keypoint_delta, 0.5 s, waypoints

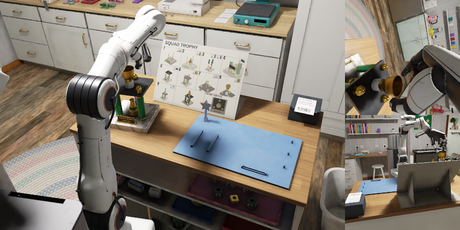R -219 596 1157, 3 84 54, -100 1 4, 43, tips 22 22 176, 21 111 178, 9 62 105, -14 57 94, -30 55 85. Base. Camera 1650, -3 59 80, 100 5 0

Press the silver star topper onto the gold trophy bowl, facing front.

R500500500587500497413501503t500463500i509534500m499576573r500500500l500500500
